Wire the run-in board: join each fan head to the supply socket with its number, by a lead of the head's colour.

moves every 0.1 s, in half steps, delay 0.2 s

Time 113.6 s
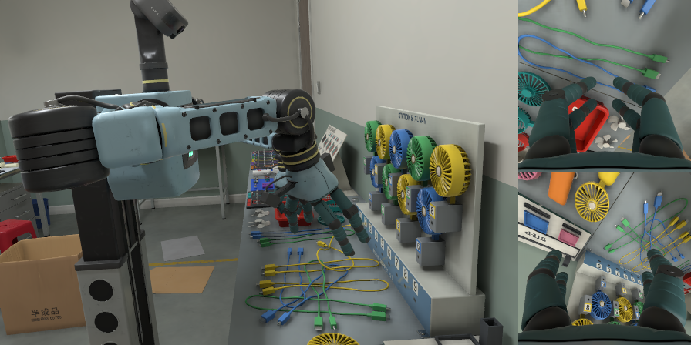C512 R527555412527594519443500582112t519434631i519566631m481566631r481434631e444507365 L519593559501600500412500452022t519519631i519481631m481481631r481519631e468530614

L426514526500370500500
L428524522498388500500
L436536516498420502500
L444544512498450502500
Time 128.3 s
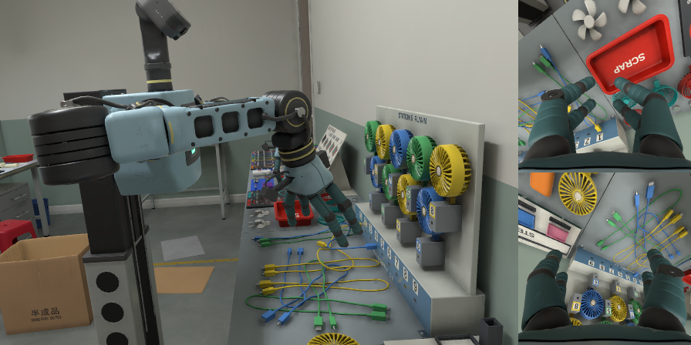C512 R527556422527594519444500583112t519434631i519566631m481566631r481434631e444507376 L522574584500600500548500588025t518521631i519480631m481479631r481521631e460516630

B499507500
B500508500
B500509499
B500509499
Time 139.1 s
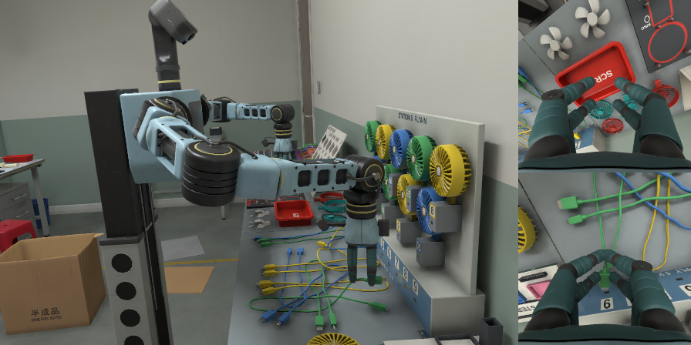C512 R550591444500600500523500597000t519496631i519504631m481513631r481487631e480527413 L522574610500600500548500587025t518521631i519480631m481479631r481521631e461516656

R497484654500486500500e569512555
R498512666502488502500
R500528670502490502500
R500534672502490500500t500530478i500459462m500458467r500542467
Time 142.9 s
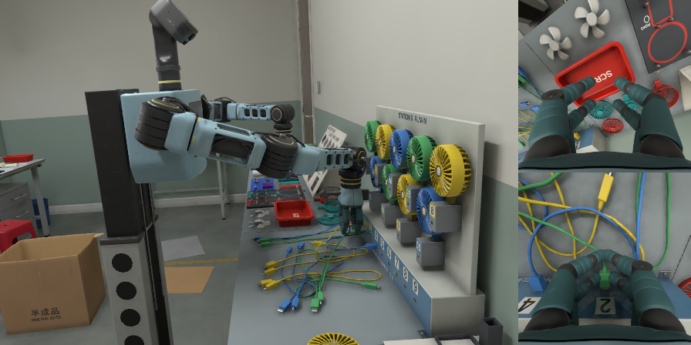C512 R564604535496600499500501600000t519496630i519504631m481513631r481487631e509534485 L522574610500600500548500587025t518521631i519480631m481479631r481521631e461516656

hold
hold
hold
hold
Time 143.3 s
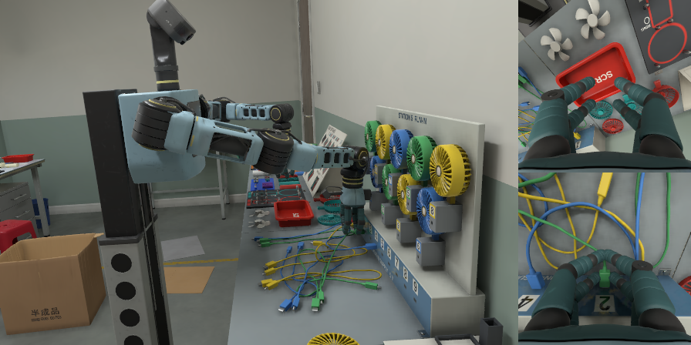C512 R565604535496600499499501600000t519496630i519504631m481513631r481487631e508533491 L521574610500600500549500587025t518521631i519480631m481479631r481521631e461516656

hold
R510500494
R508500494
R512502494
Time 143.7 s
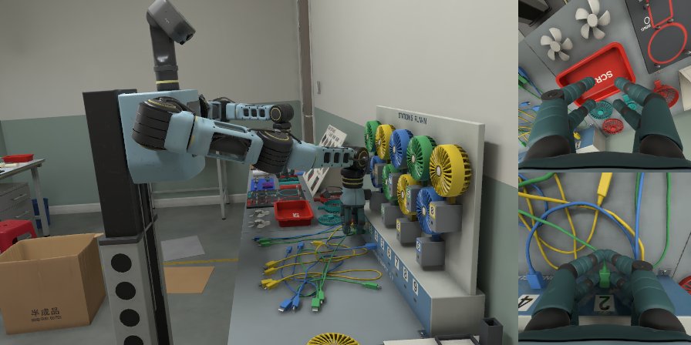C512 R565604535496600499500501600000t519496630i519504631m481513631r481487631e508533491 L521574610500600500548500587025t518521631i519480631m481479631r481521631e461516656

R516502496
hold
R514500496
R510500496
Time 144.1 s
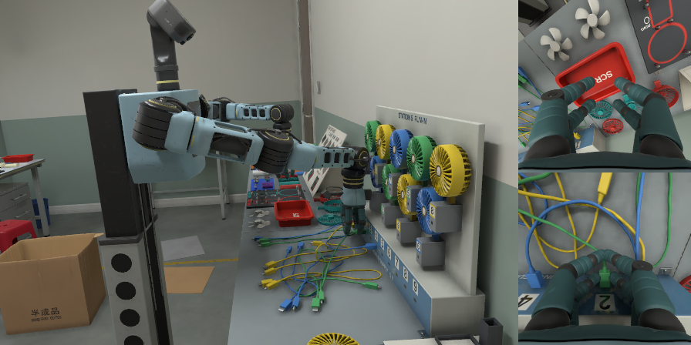C512 R566604535496600499499501600000t519496630i519504631m481513631r481487631e508533491 L521574610500600500548500587025t518521631i519480631m481479631r481521631e461516656

hold
hold
hold
R502500496
R494498496
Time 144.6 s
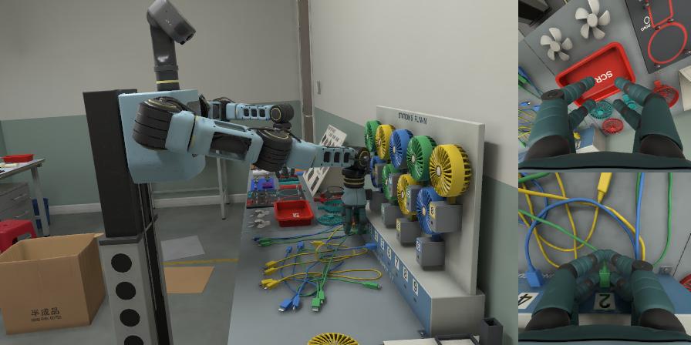C512 R566604535496600499499501600000t519496630i519504631m481513631r481487631e507532493 L521574610500600500549500587025t518521631i519480631m481479631r481521631e461516656

R492498496
hold
hold
hold
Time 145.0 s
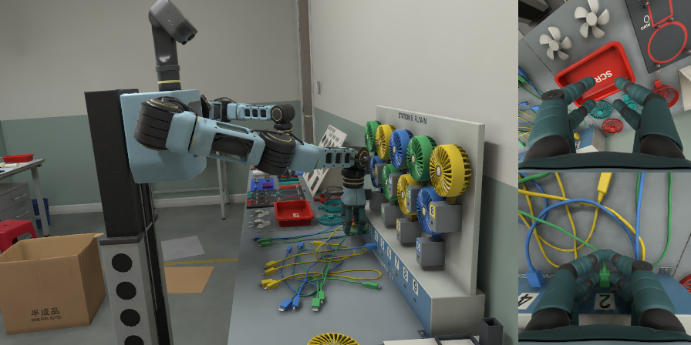C512 R566604535496600499499501600000t519496630i519504631m481513631r481487631e508533489 L522575610500600500548500587025t518521631i519480631m481479631r481521631e461516656

hold
hold
R498498496t500532476i500456457m500455463r500544463
R500498496t500522485i500466472m500464475r500536475
Rt500502496i500492492m500486493r500514493
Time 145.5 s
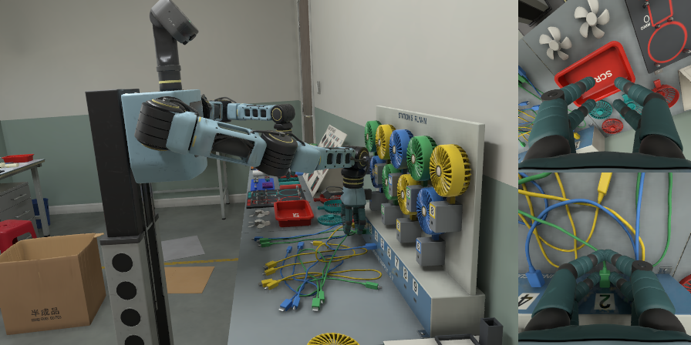C512 R566604535497600499500501600000t519496630i519504631m481513631r481487631e509534488 L522575610500600500548500587025t518521631i519480631m481479631r481521631e461516656

Rt500486500i500513499m500505500r500495500 L498498496500498500500t500496500i500504500m500504500r500496500
Rt500483501i500516500m500508500r500492500 L496502488500484500500t500493497i500511496m500510497r500490497
Rt500482502m500508500r500491500 L494506478500466500500t500497500i500503500m500504500r500497500
Rt500492501r500494500 L488512460500434500500t500492497i500512496m500511496r500489496
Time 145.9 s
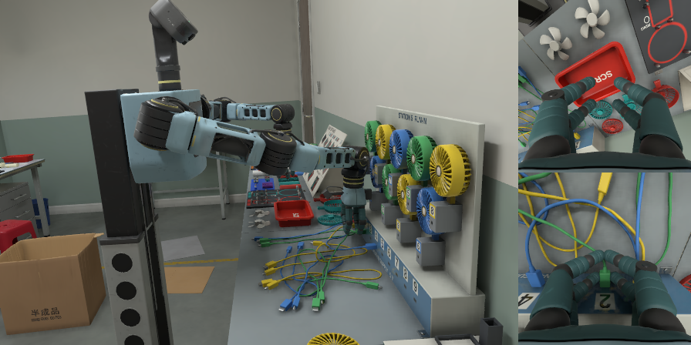C512 R566604535496600499499501600003t519490629i519508629m481516631r481485631e508533489 L522574610500600500548500588022t518519631i519481631m481481631r481519631e461516656

R498498498t500499500m500502500r500498500 L483518444500406500500t500502501i500498501m500498501r500502501
R496494498t500502500m500499500 L479522430500380500500t500502501i500497501
R492488498 L477526420500366500500r500505502
R482476498 L475528416500358500500t500501501
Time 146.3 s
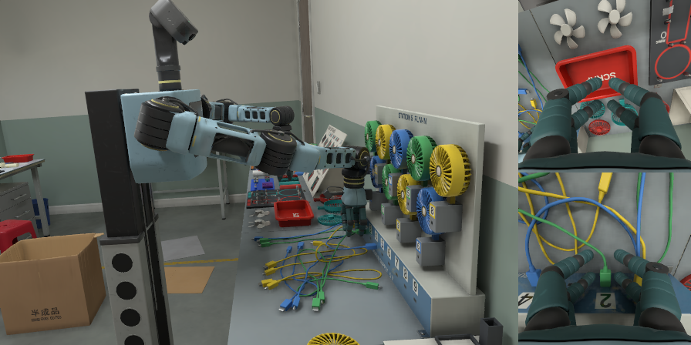C512 R566604535497600499500501600026t519478631i519520631m481522631r481478631e508533489 L520577604500600500515500599010t518514630i519488629m481487629r481513629e463518655

R468464496 L475528414500354500500m500499501
R448446491502498500500 L473528414500352498500
R428430481502494500500e513496400 L473526414498352498500e550544468
R412410469502490498500 L473526414498352498500e548546464
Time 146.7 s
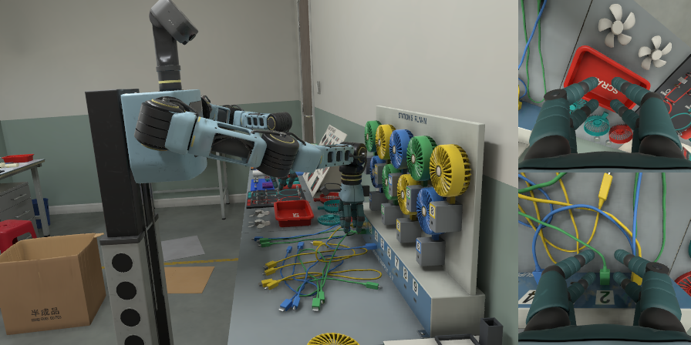C512 R564600535497600499500501600025t519479631i519521631m481521631r481479631e509534485 L517581592500600500444500583017t518517631i519484631m481483631r481516631e469524652

R400394455500486498500 L475526412498352498500e550550458
R397392437500482498500 L475528412498352500500e550556450
R401402419500478498500 L475528414498352500500
R413426391500476498500 L475528414498352500500
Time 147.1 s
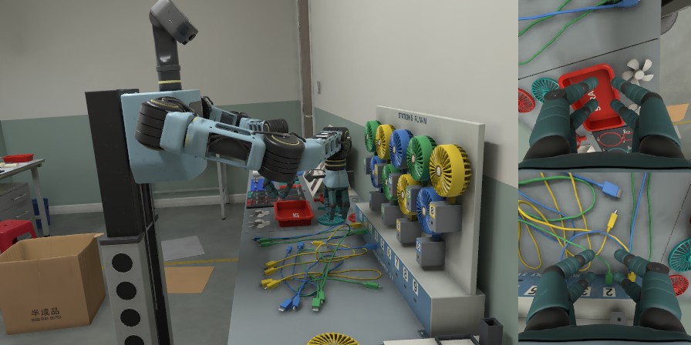C512 R551587530499600500494500600025t519479631i519521631m481521631r481479631e511533467 L514586579500600500402500518017t518516631i519484631m481483631r481516631e477531647

R425450367498476500500 L475528414500352500500
R436474345498476502500 L475528414500352500500
R444488333498474502500 L473528416500356500500
R448496326498474502500 L471532422500366498500
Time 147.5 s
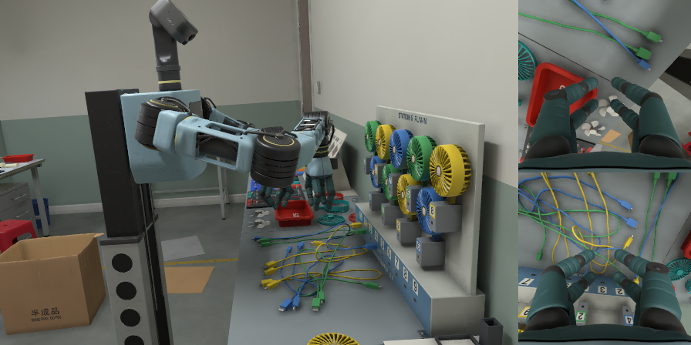C512 R538575514501600501482500598025t519479631i519521631m481521631r481479631e508530447 L510590565500600500418500443017t518516631i519484631m481483631r481516631e484541638

R448498324498474502500 L467536434500384498500e499558442
R448498324498474502500 L464544454500414498500e490546460
R448498328498474502500 L460550472498444498500
R450498334498474502500 L464546488
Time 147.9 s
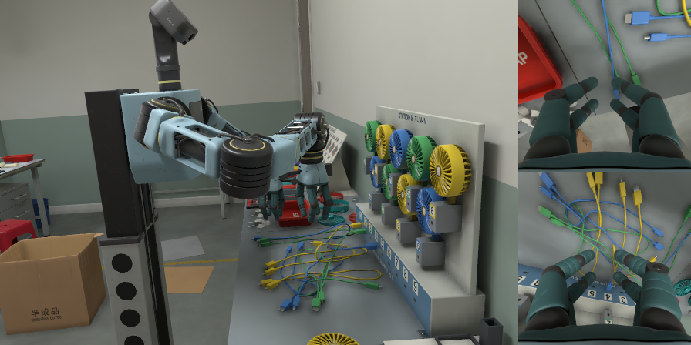C512 R531575488501600501469500595025t519479631i519521631m481521631r481479631e494528424 L506595554500600501473501404017t518516631i519484631m481483631r481516631e486552627

R454498346498476502500 L470538496
R463498374498480502500 L480524502500496500500
R473500406498486502500 L490514502
R483500444
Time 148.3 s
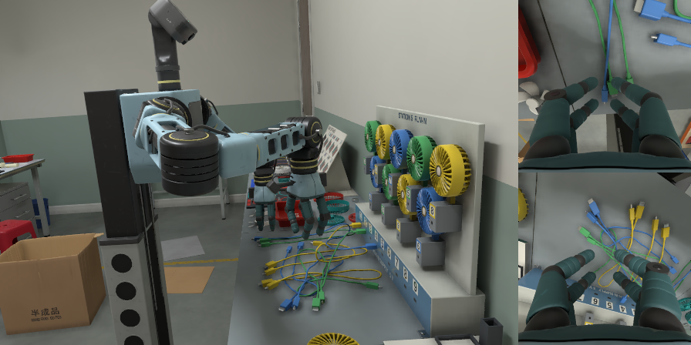C512 R524574462501600501457500590025t519479631i519521631m481521631r481479631e473521408 L501602551501600500491500400017t518516631i519484631m481483631r481516631e483556625

hold
R496498490
hold
hold
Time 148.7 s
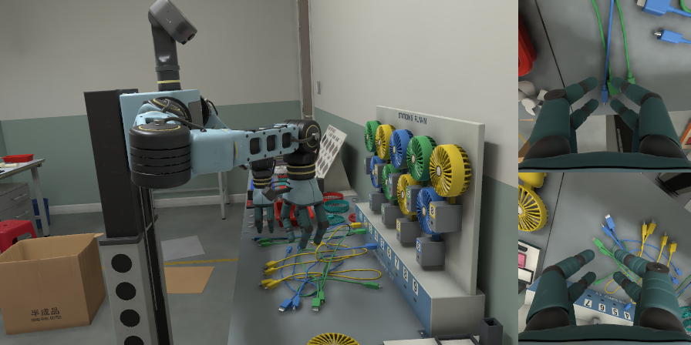C512 R521575453500600500453500588025t519479631i519521631m481521631r481479631e463517404 L500604551500600500491500400017t518516631i519484631m481483631r481516631e482557625

hold
hold
hold
R498498504
R498498506
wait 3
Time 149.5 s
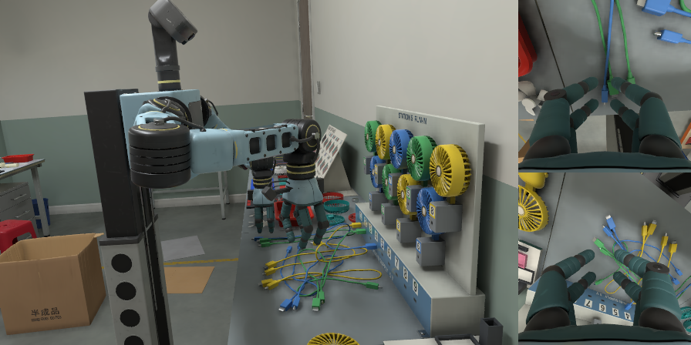C512 R521574453500600500453500588025t519479631i519521631m481521631r481479631e462517404 L500604551500600500491500400017t518516631i519484631m481483631r481516631e482557625

hold
L496506502t500499500i500501500m500501500r500499500
L496512504500500498500
L496520504
L496524502
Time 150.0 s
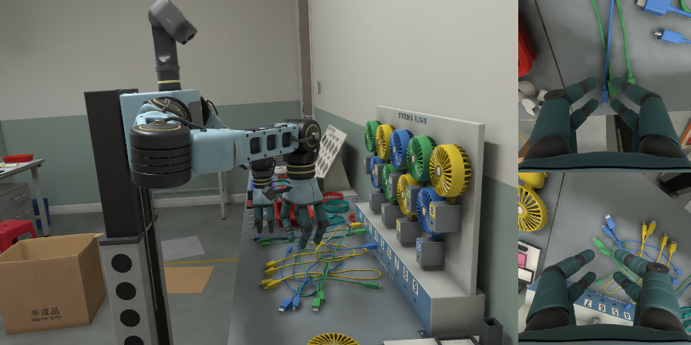C512 R521574453500600500453500588025t519479631i519521631m481521631r481479631e463517404 L500604551500600500491500400016t518516631i519484631m481484631r481516631e482557625

L498528502
L498526502
L500520514
L500514526
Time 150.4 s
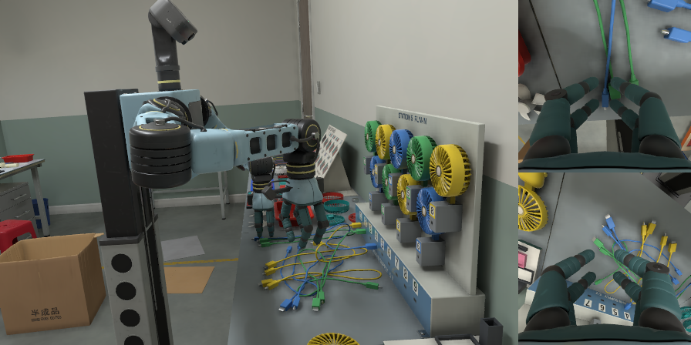C512 R521574453500600500453500588025t519479631i519521631m481521631r481479631e463517404 L500608551501600500491501400015t518516631i519484631m481484631r481516631e481558625

L500514532r500500501
L500518534
R500500504 L502518534
L502516536
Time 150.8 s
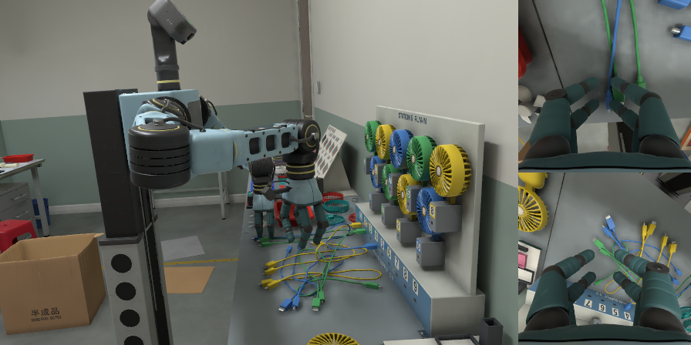C512 R521574453500600500453500588025t519479631i519521631m481521631r481479631e463517404 L500609554501600500491500400014t518515631i519484631m481484631r481514630e479557628

L504516538502500498500r500503503
L504516542
L504514542r500504504
L502514542r500505504
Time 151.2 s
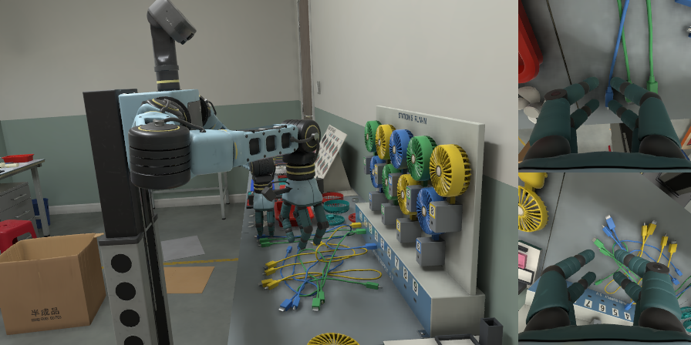C512 R521575453500600500453500588025t519479631i519521631m481521631r481479631e463517404 L500610558500600499491499400015t518515631i519484631m481484631r481513629e477555631

L502506530r500505505e494484520
L500498518r500506505
L500484508r500506505
L500474504
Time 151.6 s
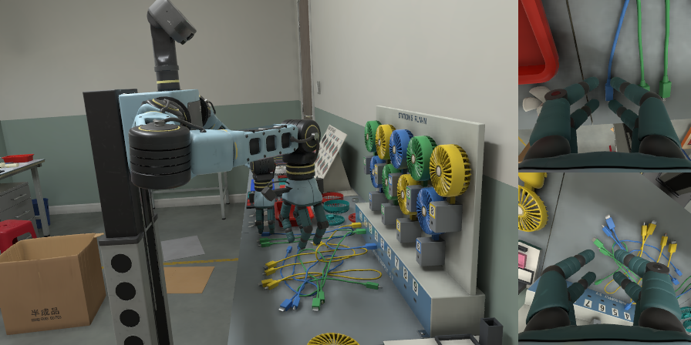C512 R521575453500600500453500588025t519479631i519521631m481521631r481479631e463517404 L501609563500600499491499400015t518515631i519484631m481484631r481514630e475552636

L500474500r500504502
Lr500500499
Lr500497497
L498496500
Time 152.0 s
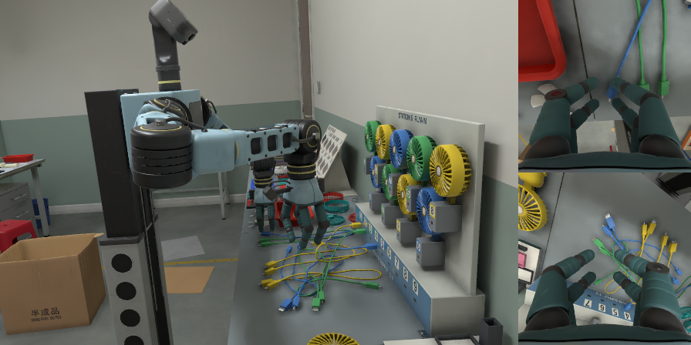C512 R522575453500600500453500588025t519479631i519521631m481521631r481479631e463517404 L501606564501600500491500400015t518515631i519484631m481484631r481519634e476551636

hold
Lr500499499
hold
hold
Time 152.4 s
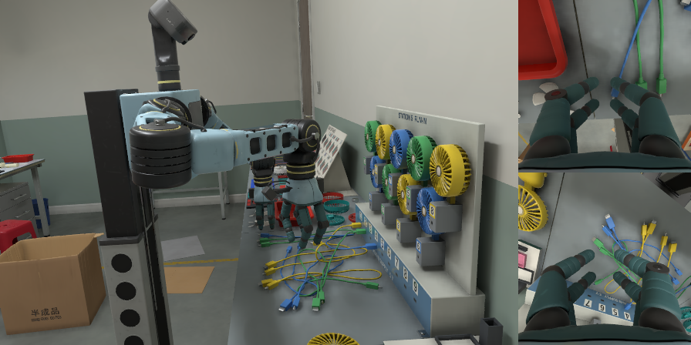C512 R522575453500600500453500588025t519479631i519521631m481521631r481479631e463517404 L501605564501600500491500400015t518515631i519484631m481484631r481516631e476551636

hold
L498500500
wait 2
L498490500
L498480502500502500500
L500462508500514500500
L504450516500532500500
L512442530500562500500
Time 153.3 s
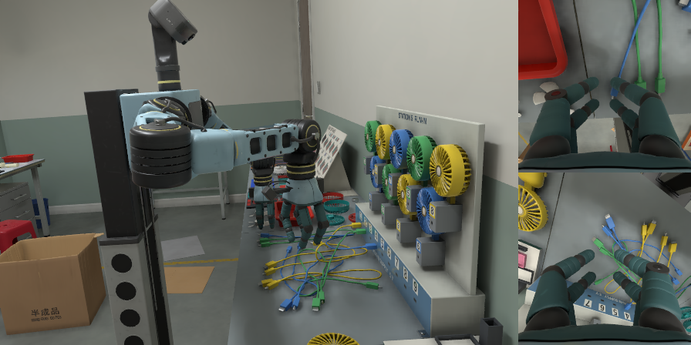C512 R521575453500600500453500588025t519479631i519521631m481521631r481479631e463517404 L501604563501600500491500400015t518515631i519484631m481484631r481516631e477551636

L518440544500590500500
L523442556500614500500
L525442564500628500500
L527444566502636500500
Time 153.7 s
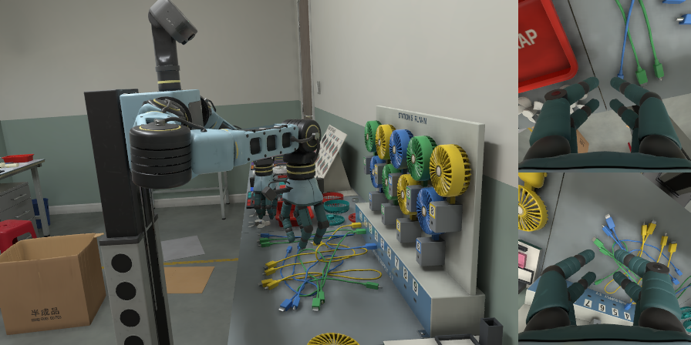C512 R521575453500600500453500588025t519479631i519521631m481521631r481479631e463517404 L503596567501600500466500406015t518515631i519484631m481484631r481516631e478545639

L527444568502640500500
L527446568502642500500
L527446568502642502500
L527446568502642502500
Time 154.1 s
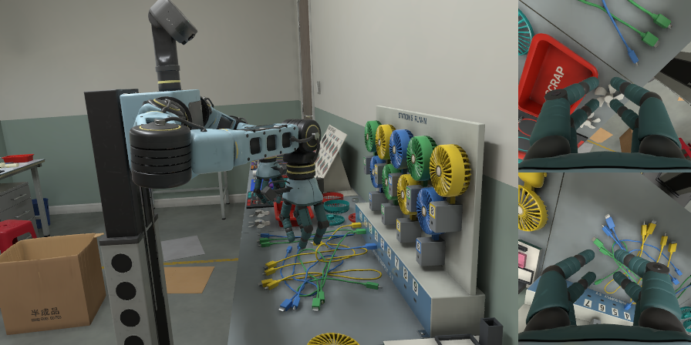C512 R521575453500600500453500588025t519479631i519521631m481521631r481479631e463517404 L507587577501600499413501450015t518515631i519484631m481484631r481516631e475535647

L527448566502640500500
L527456568502640500500
L527464568502642500500
L527476568502642500500
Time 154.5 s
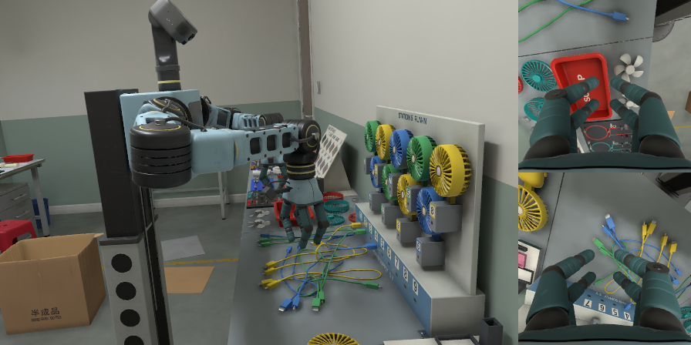C512 R521575453500600500453500588025t519479631i519521631m481521631r481479631e463517404 L511579587500600499403500523015t518515631i519485631m481484631r481516631e470526652

L527486566500642500500
L527494566500642500500
L527498566502640500500
L525500566502636498500
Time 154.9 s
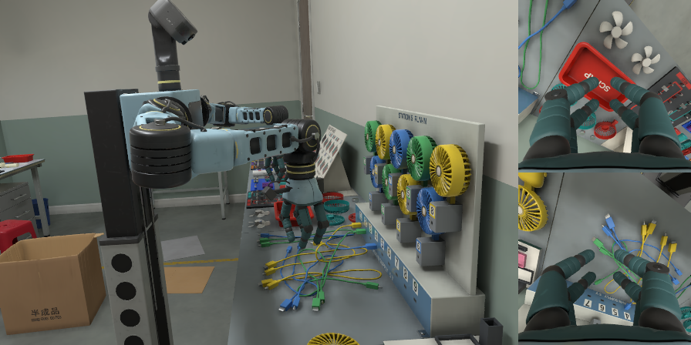C512 R521575453500600500453500588025t519479631i519521631m481521631r481479631e463517404 L516575598500600500445500584015t518515631i519485631m481484631r481516631e464520654

L523500560502628498500
L518498550502604498500
L514498536502578500500
L508498522500548500500
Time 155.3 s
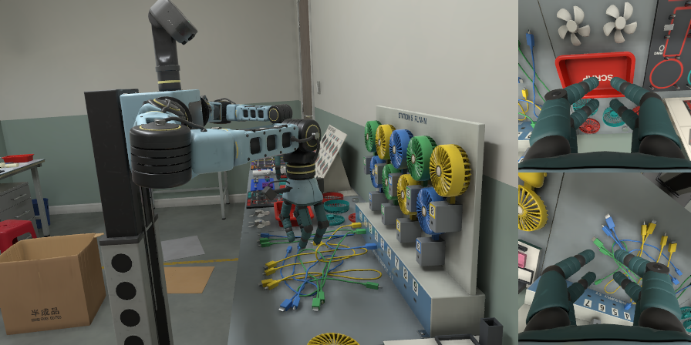C512 R521575453500600500453500588025t519479631i519521631m481521631r481479631e463517404 L520575608500600500515500599015t518515631i519485631m481484631r481516631e460517656

hold
hold
hold
hold
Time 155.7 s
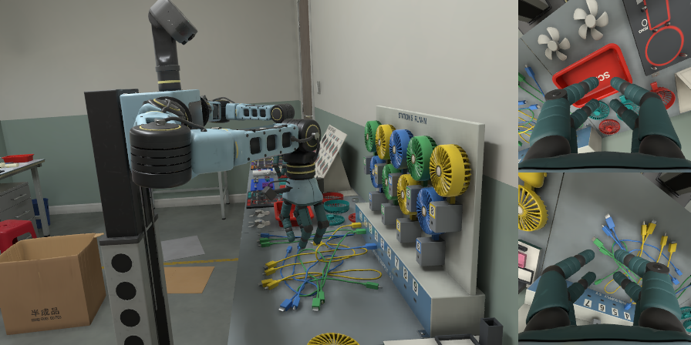C512 R522575453500600500453500588025t519479631i519521631m481521631r481479631e463517404 L522574612500600500547500588015t518515631i519485631m481484631r481516631e459516656

hold
B500499500
B499491500
B499478500
R498500494 B498469501
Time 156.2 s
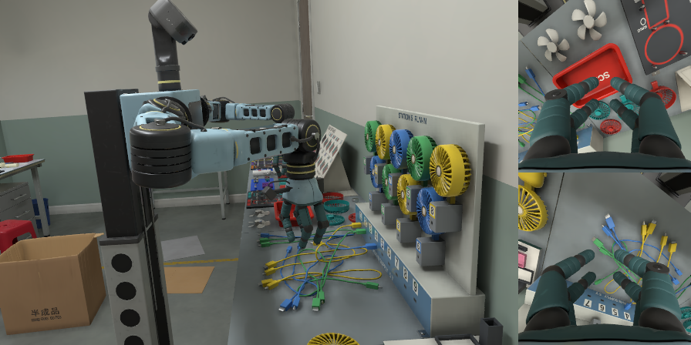C512 R521574453500600500453500588025t519479631i519521631m481521631r481479631e463517404 L522574612500600500548500588015t518515631i519485631m481484631r481516631e459516656

B498471501
B498483500
hold
hold
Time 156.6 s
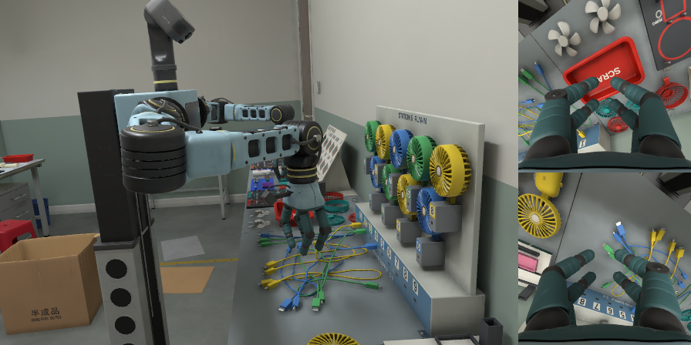C512 R521575442500600500452500588025t519479631i519521631m481521631r481479631e462517394 L521574601500600500548500588015t518515631i519484631m481484631r481516631e458516646

hold
hold
hold
hold
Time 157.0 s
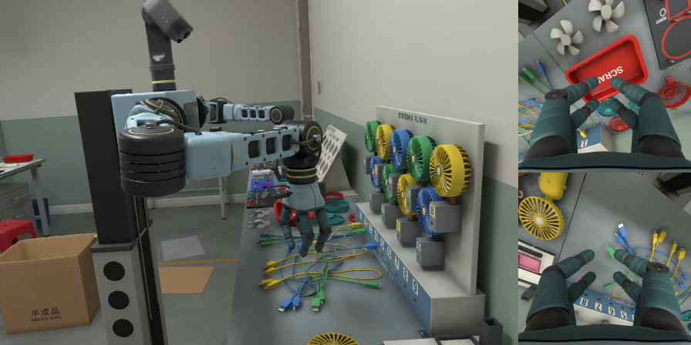C512 R521574443500600499452501588025t519479631i519521631m481521631r481479631e462517393 L521575602500600499548501588015t518515631i519485631m481484631r481516631e458516645

hold
hold
hold
hold
